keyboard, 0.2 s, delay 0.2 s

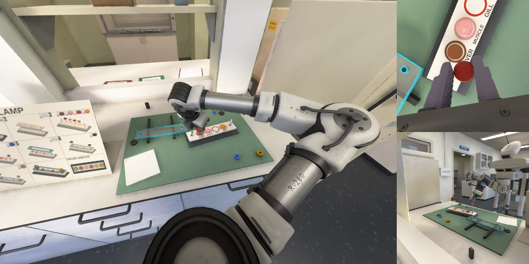R 5 405 427, 24 90 37, 83 0 -56, 26. Base. Head 3 46. Camera 517, 0 71 70, 100 0 0

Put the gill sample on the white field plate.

> d31 f21 w23 e2 x1
